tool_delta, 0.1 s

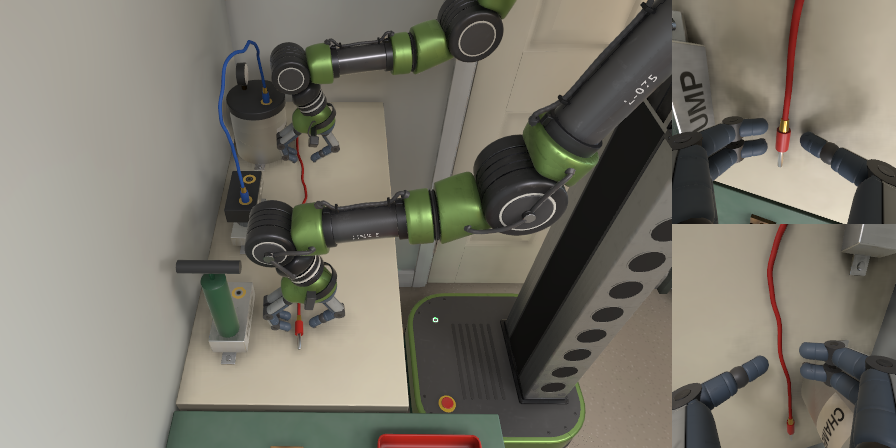R -76 764 865, -25 97 -1, -96 -24 -11, 30, tips 0 -24 130, 12 23 130, -12 23 130. L -67 795 462, -19 98 -8, 98 19 6, 31, tips 0 24 130, 12 -23 130, -12 -23 130. Base. Camera 1662, 0 75 66, 100 0 0

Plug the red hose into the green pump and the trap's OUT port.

R500500500500500500501t500500500i500500500m500501500 L500500501500500500501t500500500i500500499m500499500 B500500500
